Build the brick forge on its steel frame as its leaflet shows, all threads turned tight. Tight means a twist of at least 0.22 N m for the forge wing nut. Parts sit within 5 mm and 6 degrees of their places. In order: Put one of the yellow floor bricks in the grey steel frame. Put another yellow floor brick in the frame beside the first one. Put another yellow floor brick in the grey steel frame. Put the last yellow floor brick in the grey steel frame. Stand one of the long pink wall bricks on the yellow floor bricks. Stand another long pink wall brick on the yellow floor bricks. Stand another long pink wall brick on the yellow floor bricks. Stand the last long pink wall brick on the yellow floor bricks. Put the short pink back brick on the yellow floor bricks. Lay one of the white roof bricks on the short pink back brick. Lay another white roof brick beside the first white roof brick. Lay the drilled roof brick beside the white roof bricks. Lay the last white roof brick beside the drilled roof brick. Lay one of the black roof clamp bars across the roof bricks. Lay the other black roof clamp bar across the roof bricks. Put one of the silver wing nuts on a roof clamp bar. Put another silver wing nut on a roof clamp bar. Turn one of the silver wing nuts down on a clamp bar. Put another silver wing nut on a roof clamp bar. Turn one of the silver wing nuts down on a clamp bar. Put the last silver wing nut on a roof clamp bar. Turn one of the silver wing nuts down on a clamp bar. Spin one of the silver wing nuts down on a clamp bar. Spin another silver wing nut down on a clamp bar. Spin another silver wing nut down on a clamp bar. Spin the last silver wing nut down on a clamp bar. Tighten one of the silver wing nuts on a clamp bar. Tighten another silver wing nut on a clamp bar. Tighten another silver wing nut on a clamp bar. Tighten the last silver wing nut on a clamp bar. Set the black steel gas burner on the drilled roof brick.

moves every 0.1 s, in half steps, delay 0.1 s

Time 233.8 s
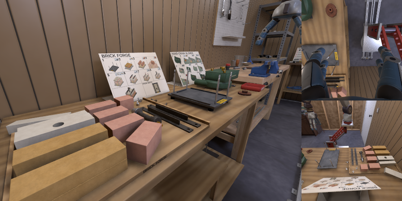C520 R643491414500600500566500425126t518426647i518574647m482574647r482426647e641376334

hold
B504500500
B516500500
B531500500
B545500501
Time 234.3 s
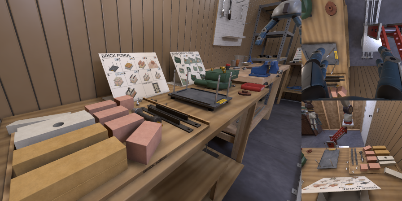C520 R638491410500600500566500425126t518426647i518574647m482574647r482426647e637376330

B554500501
B558500501
B556500501
B550499501
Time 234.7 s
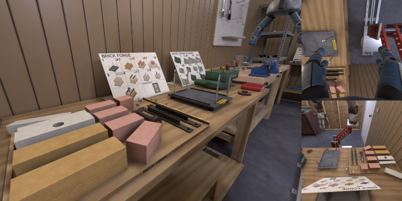C520 R620491394500600500566500425126t518426647i518574647m482574647r482426647e618376314

B540499500
B526500500
B511500500
hold
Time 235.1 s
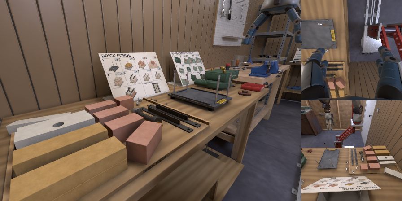C520 R610491386500600500566500425126t518426647i518574647m482574647r482426647e608376306

hold
hold
hold
hold
R498504500
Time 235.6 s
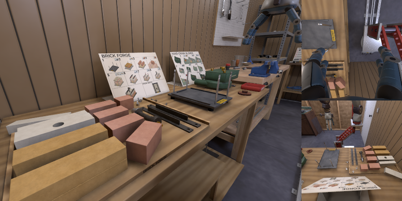C520 R610491386500600500566500425126t518426647i518574647m482574647r482426647e609376306

R496514497e493516495
R495528495e485536490
R495542493e484552489
R498552498e485556495
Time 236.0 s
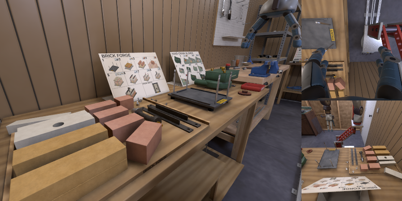C520 R609498385500600500566500425126t518426647i518574647m482574647r482426647e606383305

R500550502e486556496
R502542502e487554494
R502538500e489552492
R502540500e489552494
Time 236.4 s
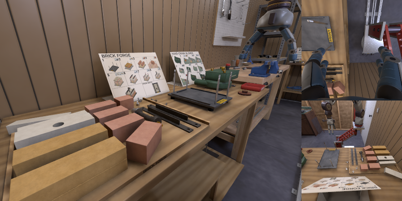C520 R609508385500600500566500425126t518426647i518574647m482574647r482426647e603395304

R502540502e490552496
R504540503e490552496
R503532505e491550494
R503520505e493538493
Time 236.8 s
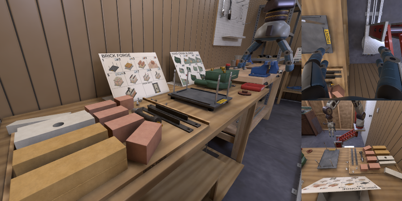C520 R610516386500600500566500425126t518426647i518574647m482574647r482426647e601406303

R504506503
hold
R500500500
hold
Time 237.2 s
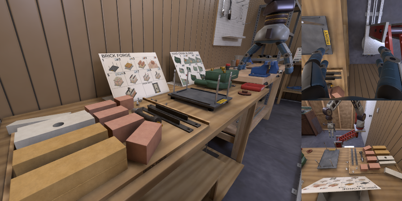C520 R610517386500600500566500425126t518426647i518574647m482574647r482426647e601408302

hold
R483504493500490500500t500503500i500497500m500497500r500503500
R464506484500480500500t500507500i500493500m500493500r500507500
R447508477500472500500t500510500i500491500m500491500r500509500
R437508474500466500500t500510500i500490500m500490500r500510500
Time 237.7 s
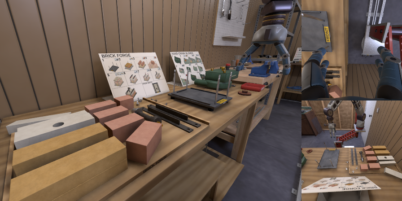C520 R605517384500600500573500432121t518432647i518568647m482568647r482432647e598407301

R431508473500462500500t500509500i500490500m500490500r500510500
R434510471500462500500t500506500i500491500m500491500r500509500
R434510471500464500500t500505500i500496500m500496500r500504500
R433510473500464500500t500504500i500497500m500497500r500503500
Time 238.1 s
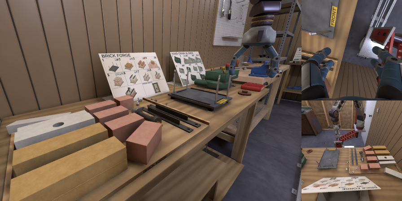C520 R590519378500600500589500455098t518443647i518556647m482556647r482444647e591404297

R433510473500462502500t500502501i500489501m500489501r500511501
R434510471500462502500t500496500i500500499m500500499r500500499
R434510471500464500500t500499499i500501499m500501499r500499499
R434510471500464500500t500505500i500496500m500496500r500504500
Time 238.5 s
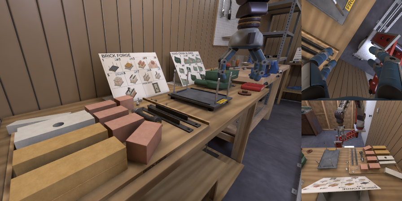C520 R576522372500600500598500482093t518443647i518552647m482552647r482448647e585402295

R433508473500462500500t500503500i500501500m500501500r500499500
R434510471498462502500t500501500
R433510473498464502500
R433510473500464500500
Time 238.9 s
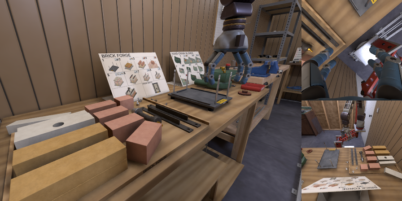C520 R561524365500600500599500510091t518446647i518553647m482553647r482447647e578402292

R432510471500462500500
R434510471500462502500
R433510473500464502500
R433510473500464500500
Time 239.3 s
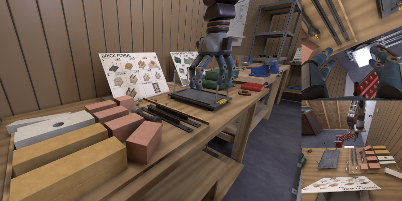C520 R546526359500600500593500538092t518446647i518554647m482554647r482446647e571402290

R433510473500464500500
R434508471500464502500
R434508471500462502500
R433508473500462500500
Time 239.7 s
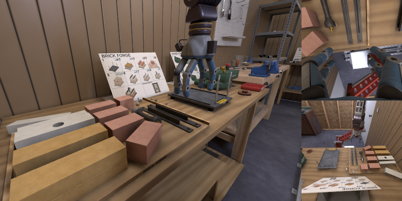C520 R531528353500600500578500562092t518446647i518554647m482554647r482446647e564403289

R433510473500464500500
R433510473500464500500
R433510473500462502500
R434510471500462502500
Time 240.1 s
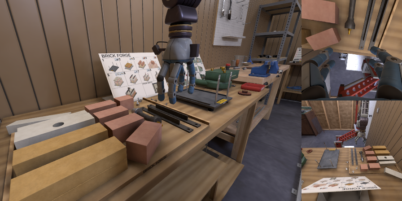C520 R516530347500600500558499582092t518446647i518554647m482554647r482446647e556405287

R434508471500464500500
R433508473500464500500
R433510473498464500500
R433510473500462502500
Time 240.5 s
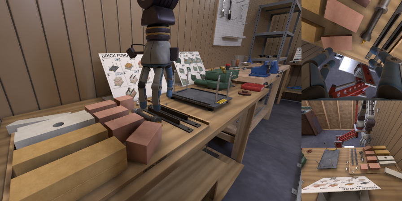C520 R502532341500600500533500595092t518446647i518554647m482554647r482446647e548408285

R433510473500462502500
R433508473500464500500
R432510471500464500500
R434510471500462502500
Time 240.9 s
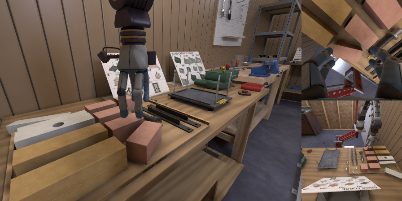C520 R487534335500600500505500600092t518446647i518554647m482554647r482446647e540412283

R433508473500462502500
R433510473500464500500
R433510473500464500500
R433510473500464500500
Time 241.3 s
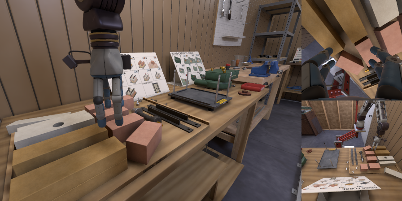C520 R472536329500600500477500597092t518446647i518554647m482554647r482446647e531417281

R431508473500462502500
R432510471500462502500
R433510473500464500500
R437508474500466500500
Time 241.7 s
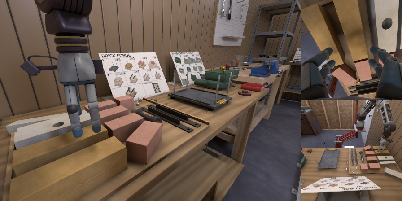C520 R457538323500600500450500587092t518446647i518554647m482554647r482446647e523423279

R449508480500472500500
R464506484500480500500
R481502493500490502500
hold
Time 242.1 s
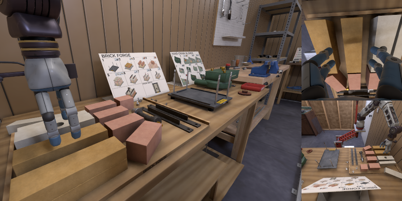C520 R447540318500600500435500576092t518446647i518554647m482554647r482446647e518428277

hold
R500500500500500500500
R500504500t500502500i500499500m500499500r500501500
R503520505t500506500i500495500m500495500r500505500
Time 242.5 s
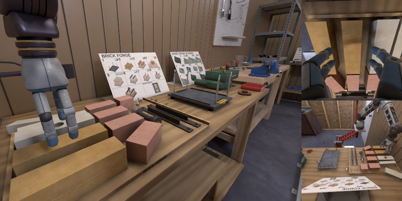C520 R447540319500600500434500575091t518446647i518554647m482554647r482446647e518428277

R505534509t500509500i500492500m500492500r500508500
R505542509t500510500i500490500m500490500r500510500
R503540507t500507500i500489500m500489500r500511500
R502530502502498500500t500505500i500488500m500488500r500512500
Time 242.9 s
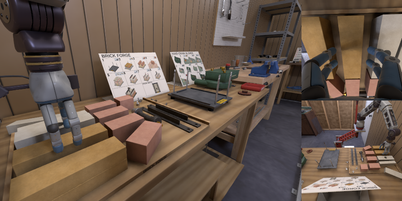C520 R448548320500600500434500575070t518457647i518543647m482543647r482457647e516432279

R500514500t500504500i500488500m500488500r500512500
Rt500505500i500489500m500489500r500511500
Rt500508500i500495500m500495500r500501500
Rt500510500i500501500m500501500
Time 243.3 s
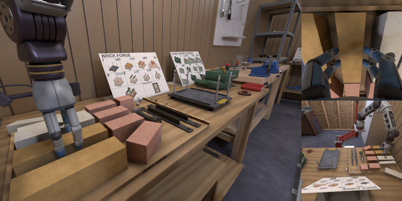C520 R448550320500600501434499575055t518464647i518534647m482534647r482464647e516433279

Rt500500499i500498499m500498499r500502499
Rt500510498i500481496m500482496r500518496
Rt500521494i500465489m500465489r500533490
Rt500530490i500456482m500456482r500543483
Ri500458482m500458482
R500496500
R500478500
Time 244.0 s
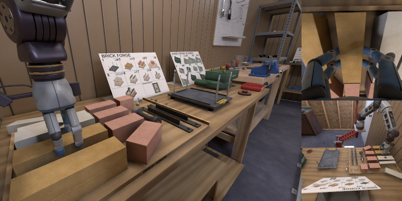C520 R448550320500600501434499575050t518466646i518533646m482532646r482466646e516433279

R500452500
R500422502
R500400502
R500394500
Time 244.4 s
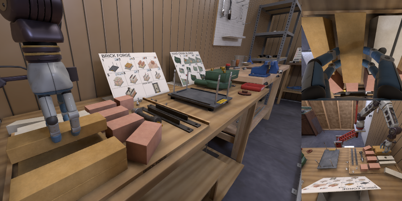C520 R448536320499600501434499575050t518466646i518533646m482532646r482466646e520426277

R500396500
R500402500
R500406500
R500424500
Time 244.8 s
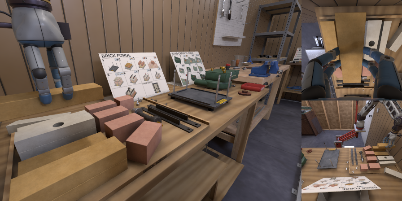C520 R448515320499600501434499575050t518466646i518533646m482532646r482466646e525418274

R500448500498500500500
R500472500
hold
hold
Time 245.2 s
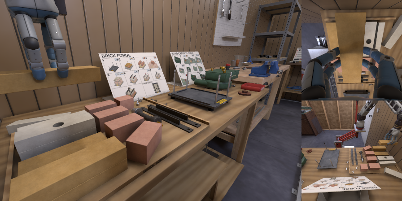C520 R448508320500600500434500575050t518466646i518533646m482532646r482466646e527417273

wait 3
B499500495
B499500487
B500500477
B500500468
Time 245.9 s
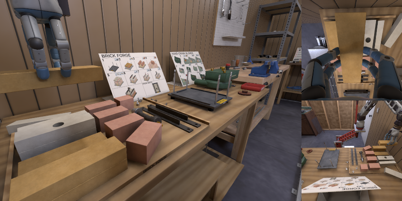C520 R450508326500600500436499577050t518466646i518533646m482532646r482466646e527417278

B500500459
B500500451
B500501444
R500496500 B500500438
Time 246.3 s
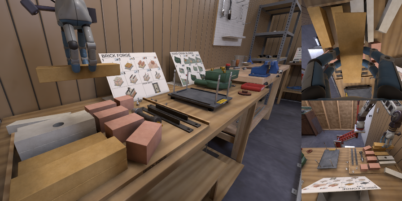C520 R458508351500600500446500584050t518466646i518533646m482532646r482466646e528417294

B500499432
B500500427
B500501424
B500500421
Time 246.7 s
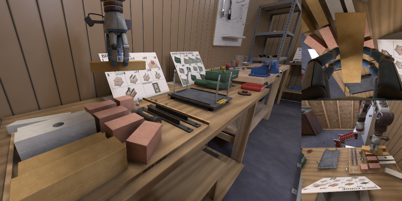C520 R478508388500600500465500594050t518466646i518533646m482532646r482466646e535417319

B500500420
B500500419
B500500420
B500500422
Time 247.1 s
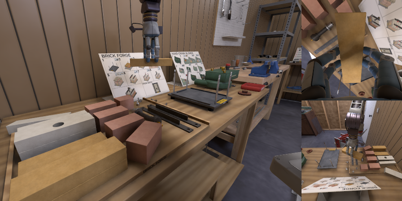C520 R510508425500600500489500599050t518466646i518533646m482532646r482466646e549417344

B500500425
B500500429
B500500434
B500500440
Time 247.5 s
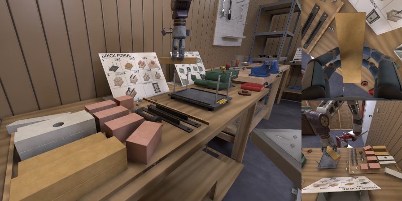C520 R546508451500600500512500599050t518466646i518533646m482532646r482466646e566417363

B500500447
B500500455
B500500463
B500500472
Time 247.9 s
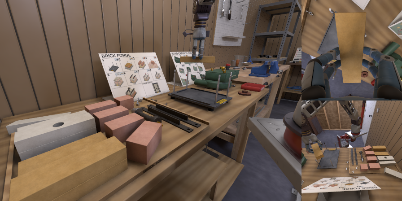C520 R574508463500600500527500596050t518466646i518533646m482532646r482466646e579417373

B500500481
B500500491
hold
hold
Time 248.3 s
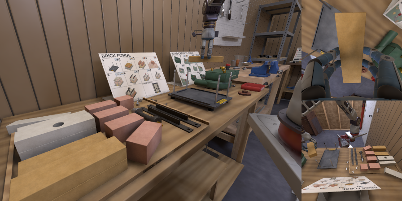C520 R584508466500600500531500595050t518466646i518533646m482532646r482466646e582417375

hold
hold
R495492495500492500500
R489490490500484500500
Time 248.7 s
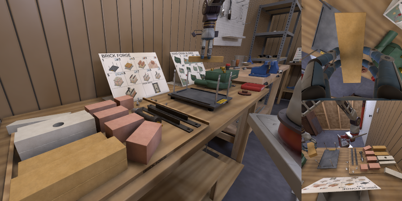C520 R583508466500600500531500595050t518466646i518533646m482532646r482466646e582416375

R484502483500476500500
R481522479500470500500
R477534478500466500500
R477538478500466500500
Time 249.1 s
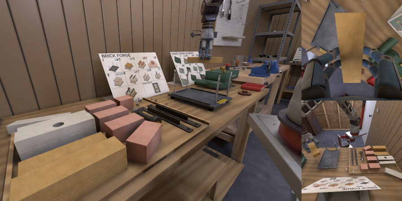C520 R579511463500600501511499599050t518466646i518533646m482532646r482466646e580414373

R477540478500466500500
R477544478500466500500
R477546478500466500500
R477546478498466500500
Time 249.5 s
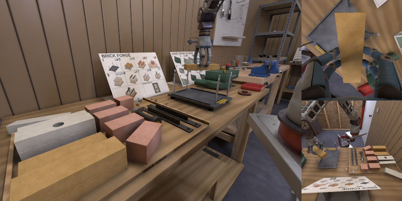C520 R574522458500600501485499599050t518466646i518533646m482532646r482466646e578415373

R477546478498466500500
R477548478500466500500
R477546478500466500500
R477546480500466500500
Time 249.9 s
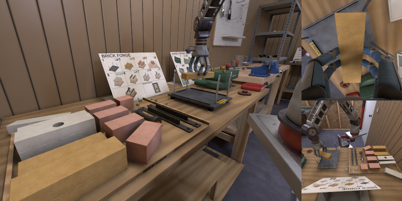C520 R569533453500600500460500592050t518466646i518533646m482532646r482466646e575417375

R477546480500466500500
R479544478500468500500
R484534483500474500500
R488520488500482500500
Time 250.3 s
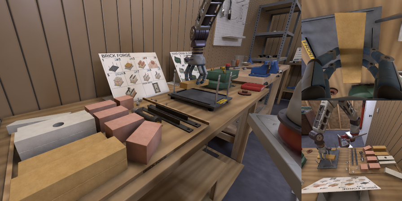C520 R565544449500600500439500579050t518466646i518533646m482532646r482466646e572419377

R493508495
R498500498500498500500
hold
hold
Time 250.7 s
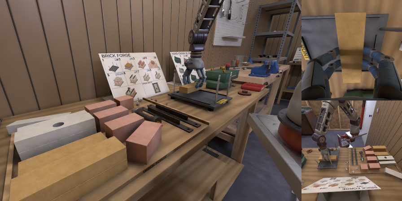C520 R563546448500600500434500575050t518466646i518533646m482532646r482466646e572420377

R488500514
R475504530
R467508541502500500500
R469510540
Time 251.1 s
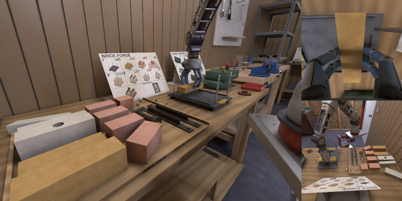C520 R559548453500600501434500575050t518466646i518533646m482532646r482466646e569424380

R478516525
R492520509
R497516504
R497512506
